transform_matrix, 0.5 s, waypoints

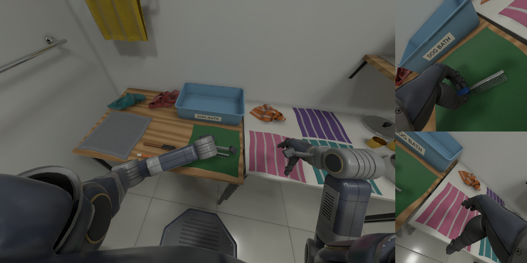R 400 -282 143, 0 0 -100, 100 -2 0, 96, tips 15 -12 123, 21 106 124, 4 106 125, -13 107 122, -28 104 102. L 456 15 20, -1 0 -100, -100 -2 1, 13, tips 15 -31 124, 24 -58 125, 6 -60 125, -10 -43 56, -22 -42 51. Base. Head 10 52. Camera 107 12 619, 61 11 -79, 17 -98 0
right matrix: 0.021 1.000 0.003 0.400 1.000 -0.021 0.001 -0.282 0.001 0.003 -1.000 0.143; gripper: 0.096; thumb: 0.015 -0.012 0.123; index: 0.021 0.106 0.124; middle: 0.004 0.106 0.125; ring: -0.013 0.107 0.122; little: -0.028 0.104 0.102
left matrix: 0.023 -1.000 -0.007 0.456 -1.000 -0.023 0.004 0.015 -0.004 0.007 -1.000 0.020; gripper: 0.013; thumb: 0.015 -0.031 0.124; index: 0.024 -0.058 0.125; middle: 0.006 -0.060 0.125; ring: -0.010 -0.043 0.056; little: -0.022 -0.042 0.051
base: 0.000 0.000 0.000
head: 0.176 0.906

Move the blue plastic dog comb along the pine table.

right matrix: 0.021 1.000 0.003 0.400 1.000 -0.021 0.001 -0.281 0.001 0.003 -1.000 0.142
left matrix: 0.022 -1.000 -0.006 0.456 -1.000 -0.022 0.003 0.014 -0.003 0.006 -1.000 0.018; gripper: 0.012; thumb: 0.015 -0.029 0.124; index: 0.024 -0.059 0.125; middle: 0.007 -0.061 0.125; ring: -0.011 -0.043 0.055; little: -0.021 -0.041 0.051
base: 0.000 -0.001 0.000
head: 0.178 0.904
